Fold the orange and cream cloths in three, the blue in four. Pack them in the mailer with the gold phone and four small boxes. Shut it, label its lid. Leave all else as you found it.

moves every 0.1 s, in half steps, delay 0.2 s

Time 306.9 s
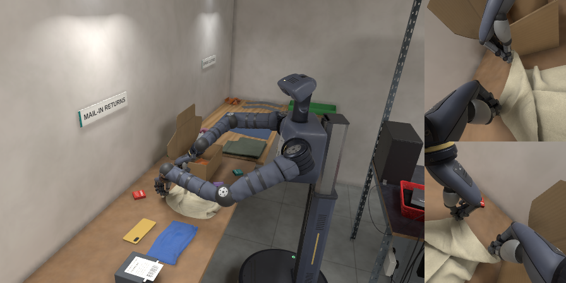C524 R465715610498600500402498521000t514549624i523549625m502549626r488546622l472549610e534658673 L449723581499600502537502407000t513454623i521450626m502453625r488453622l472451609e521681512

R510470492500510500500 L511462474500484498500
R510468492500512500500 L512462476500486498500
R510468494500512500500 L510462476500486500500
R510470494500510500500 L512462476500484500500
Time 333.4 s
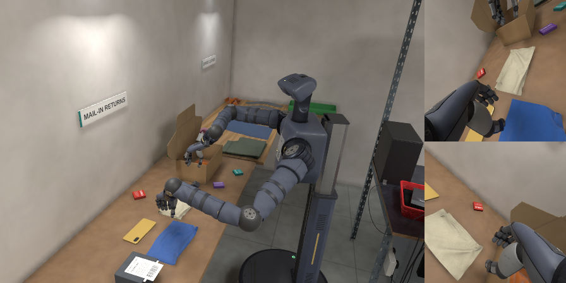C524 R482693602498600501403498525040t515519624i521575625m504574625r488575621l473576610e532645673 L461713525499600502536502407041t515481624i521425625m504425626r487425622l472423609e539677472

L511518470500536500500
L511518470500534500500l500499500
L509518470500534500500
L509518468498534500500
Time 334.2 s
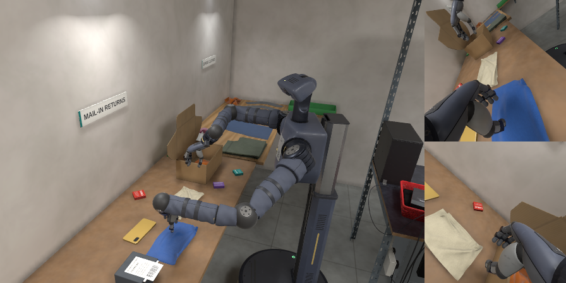C524 R482693602498600501403498525040t515519624i521575625m504574625r488575621l473576610e532645673 L466721512500600503485503401043t515482624i521424625m504424626r487424622l472422609e535676476

L506520480498520500500
L502524492
L500526496
L500526496
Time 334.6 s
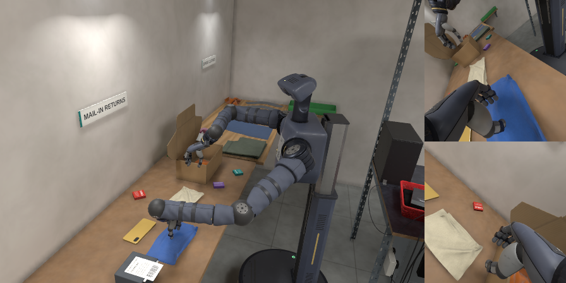C524 R482693602498600501403498525040t515519624i521575625m504574625r488575621l473576610e532645673 L467726507500600502470502405044t515483624i521424625m504424626r487423622l472422609e533676478

L500526498
L500524498
L500514498
hold
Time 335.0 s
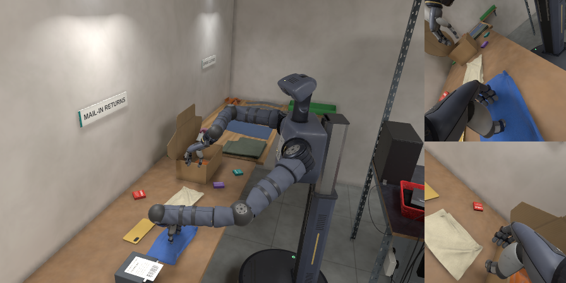C524 R482693602498600501403498525040t515519624i521575625m504574625r488575621l473576610e532645673 L467731507500600502470502405044t515483624i521424625m504424626r487423622l472422609e533677480

hold
L502500500
L502502500
L500506500
L500506500
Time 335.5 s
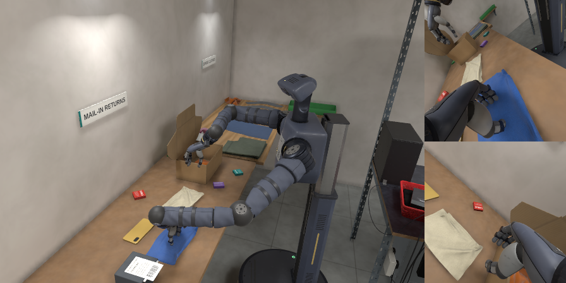C524 R482693602498600501403498525040t515519624i521575625m504574625r488575621l473576610e532645673 L467732506500600502470502405044t515483624i521424625m504424626r487423622l472422609e533678480

L500504502
L500506500m500499500
L500508500
Li500499500
L500508500t499500501m500499500
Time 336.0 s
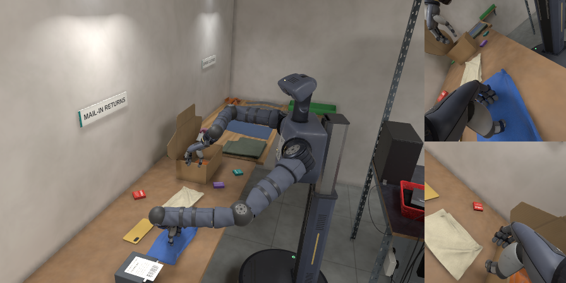C524 R482693602498600501403498524040t515519624i521575625m504574625r488575621l473576610e532645673 L467733507500600502470502405044t515483624i521424625m504424625r487423622l472422609e533678480

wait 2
Lt499494500i500505500m500505500r500506500l500506500
hold
L500510500i500505500l500506500
Lt500494499i500505500m500505500r500506500l500506500
Lt500494500i500505500m500505500r500506500l500505500
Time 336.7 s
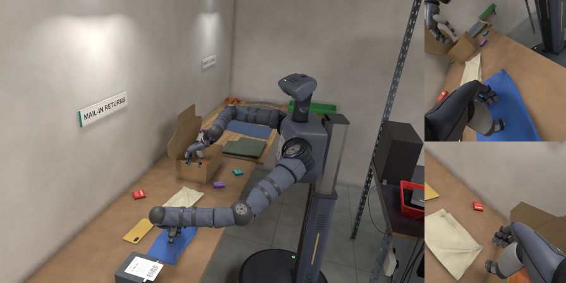C524 R482693602498600501403498524040t515519624i521575625m504574625r488575621l473576610e532645673 L467733506500600501470501405038t515481625i521428625m504428625r487428622l472427609e533678480

Li500505500m500505500r500506500l500505500
Lt500495500i500506500m500505500r500506500l500505500
Lt500493500i500506500m500505500r500506500l500505500
Li500506500m500505500r500506500l501505500
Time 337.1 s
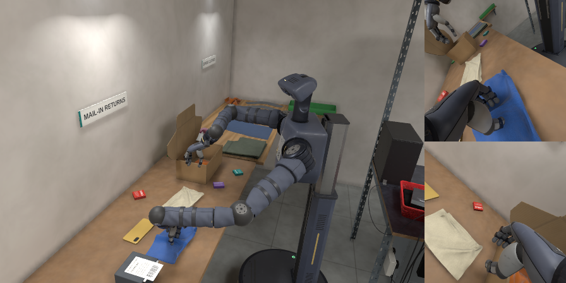C524 R482693602498600501403498525040t515519624i521575625m504574625r488575621l473576610e532645673 L467733507500600501470501405029t515477625i521433626m504434625r487435622l472434609e533678480

Lt501493500i500506500m500505500r500506500l501505500
Lt501493499i500506500m500505500r500506500l500504500
Lt501492499i500506500m500505500r500506499l500504500
Lt501492499i500507499m500505500r500506499l500504500
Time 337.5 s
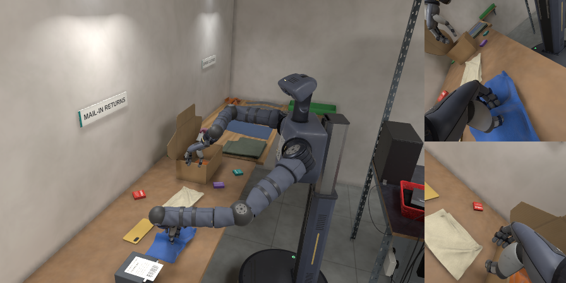C524 R482693602498600501403498525040t515519624i521575625m504574625r488575621l473576610e532645673 L467733507500600502470501405017t514472625i521440626m504440625r487443622l473440609e533678480

Li500507500m500505500r500506500l500504500
Lt500495500i500507499m500505500r500505500l500504500
Lt500495500i500507499m500505500r500505500l500504500
Lt500495500i500507498m500505500l500505500
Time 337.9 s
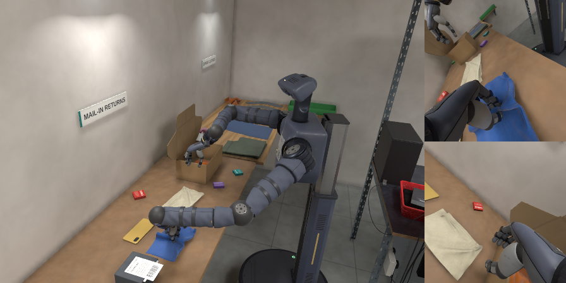C524 R482693602498600501403498525040t515519624i521575625m504574625r488575621l473576610e532645673 L467733507500600502470502405004t515465624i521447626m504445625r487450622l472445609e533678480

Lm500505500l500505500
Lt500498499i500503499m500506499
Lt501485496i499509497m500504498
L500512496t503473490i498514494m501506496
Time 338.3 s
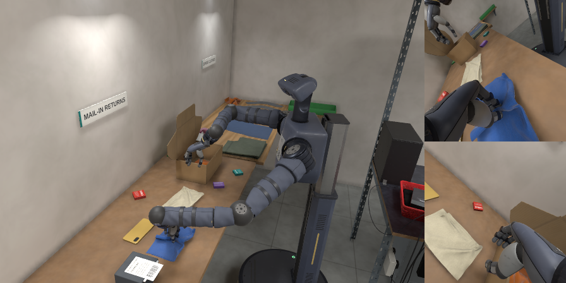C524 R482693602498600501403498525040t515519624i521575625m504574625r488575621l473576610e532645673 L467733507500600502470502405002t515465625i521449626m504448626r487453622l472450609e533678480

Lt504464484i498519491m501508495
Li498520491
hold
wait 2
L500496498m500510495
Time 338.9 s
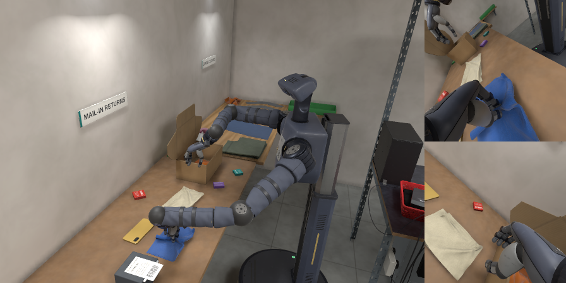C524 R482693602498600501403498525040t515519624i521575625m504574625r488575621l473576610e532645673 L467733507500600502470502405000t515463625i521449626m504448626r487453622l472451609e533678480

L502488496
L502480498
L502474500
L500472500
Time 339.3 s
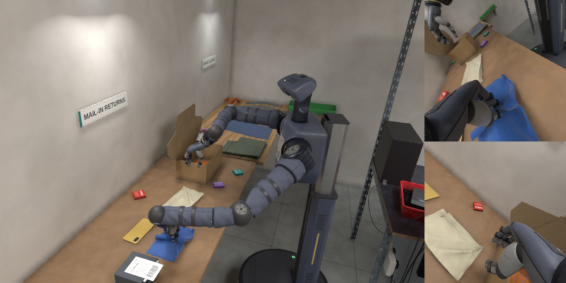C524 R482694602498600501403498524040t515519624i521575625m504574625r488575621l473576610e532645673 L467731506500600502470502405000t515463625i522449626m503448626r487453622l472451609e533677480

L500472500
L500474500
L500474498
L500470498
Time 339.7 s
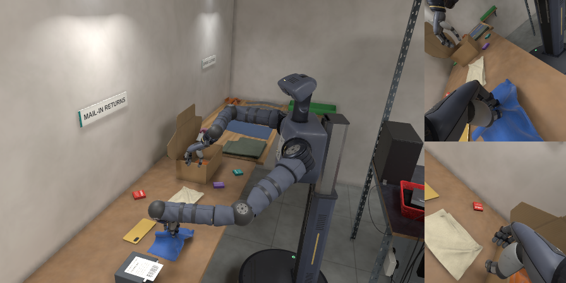C524 R482693602498600501403498525040t515519624i521575625m504574625r488575621l473576610e532645673 L467725506500600502470502405000t515463625i522449626m503448626r487453622l472451609e533675478

L500468496
L498468496
L498468496
L498468496
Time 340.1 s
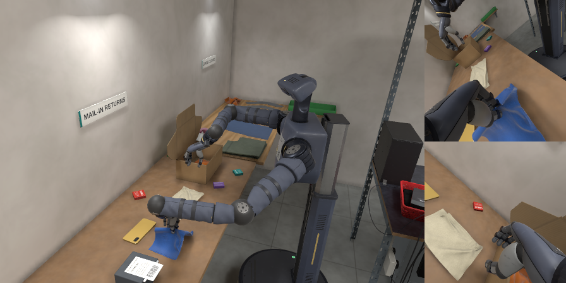C524 R482693602498600501403498525040t515519624i521575625m504574625r488575621l473576610e532645673 L467719506500600502470502405000t515463625i522449626m503448626r487453622l472451609e533674477

L500468496
L500466496
L498466494
L498468494
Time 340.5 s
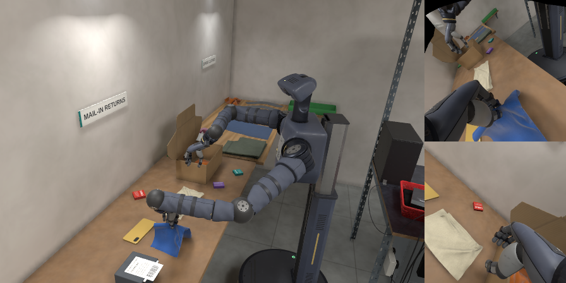C524 R482693602498600501403498525040t515519624i521575625m504574625r488575621l473576610e532645673 L467712505500600502470502405000t515463625i522449626m503448626r487453622l472451609e533671476

L498470494
L498478490
L496488484
L494492482
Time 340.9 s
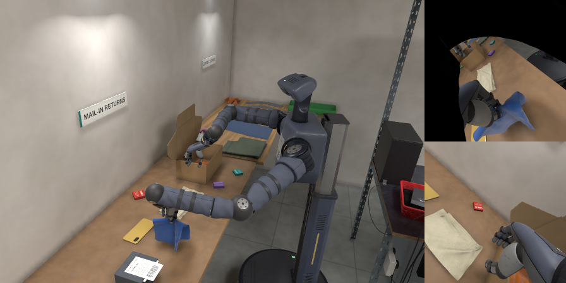C524 R482693602498600501403498525040t515519624i521575625m504574625r488575621l473576610e532645673 L466705503500600502470502405000t515463625i522449626m503448626r487453622l472451609e531668476

L494492482
L494490482
L494490482
L494492482
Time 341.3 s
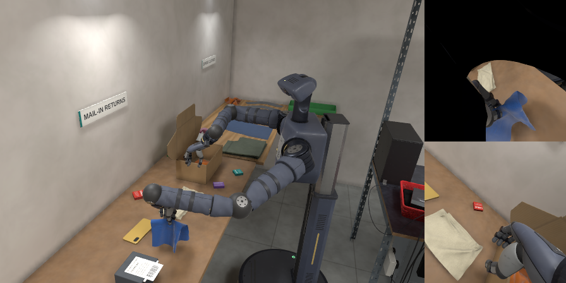C524 R482693602498600501403498525040t515519624i521575625m504574625r488575621l473576610e532645673 L465703499500600502470502405000t515463625i522449626m503448626r487453622l472451609e530666476

L494492482
L496494488
hold
hold
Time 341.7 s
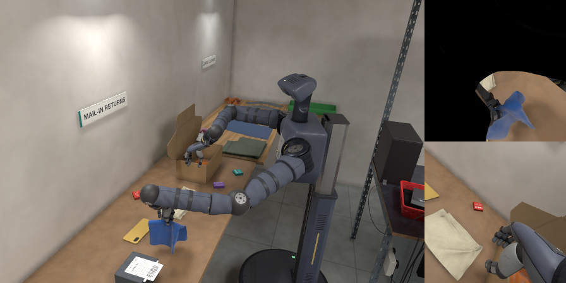C524 R482693602498600501403498525040t515519624i521575625m504574625r488575621l473576610e532645673 L463701495500600502470502405000t515463625i522449626m503448626r487453622l472451609e529663477

hold
hold
hold
hold
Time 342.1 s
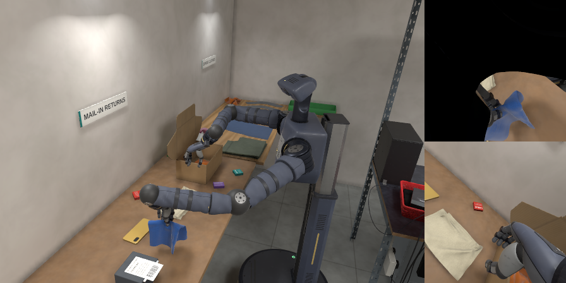C524 R482693602498600501403498525040t515519624i521575625m504574625r488575621l473576610e532645673 L463701495500600502470502405000t515463625i522449626m503448626r487453622l472451609e529663477

hold
hold
hold
hold
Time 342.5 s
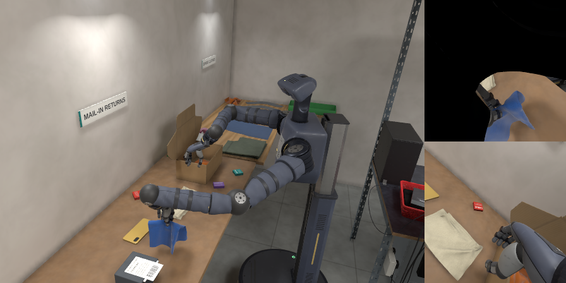C524 R482693602498600501403498525040t515519624i521575625m504574625r488575621l473576610e532645673 L463701495500600502470502405000t515463625i522449626m503448626r487453622l472451609e529663477

hold
hold
hold
hold
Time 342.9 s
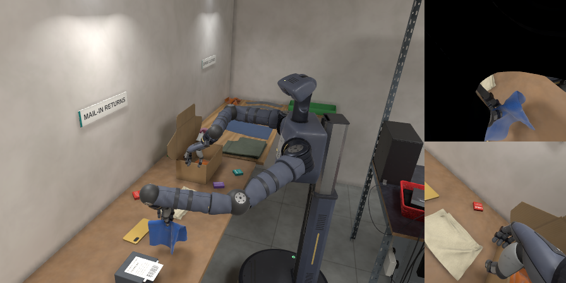C524 R482693602498600501403498525040t515519624i521575625m504574625r488575621l473576610e532645673 L463701495500600502470502405000t515463625i522449626m503448626r487453622l472451609e529663477

hold
hold
hold
hold
